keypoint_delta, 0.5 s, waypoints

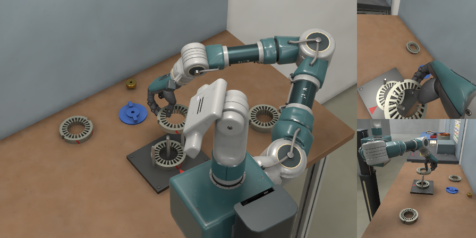R -62 1251 1197, 3 99 -17, -88 11 46, 17, tips 15 29 124, 23 61 125, 7 61 125, -10 43 56, -22 42 51. Base. Camera 1420, -1 73 68, 100 1 0

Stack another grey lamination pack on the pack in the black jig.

R469524461504501515524499489t504536484i497483493m498483492r500500500l500500500 B499499500
